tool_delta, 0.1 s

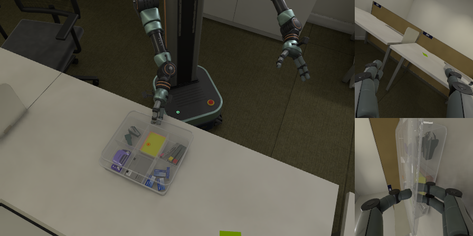R -83 945 568, -19 28 -94, 6 96 28, 2, tips 0 -12 129, 12 7 131, -12 7 131. L 491 859 777, -14 14 -98, -90 -43 7, 126, tips 0 75 145, 12 -74 147, -12 -74 147. Camera 1756, 1 85 53, 100 -1 0

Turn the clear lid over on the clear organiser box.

R500501501491500500513t500493500i500510499m500510499 L500500501
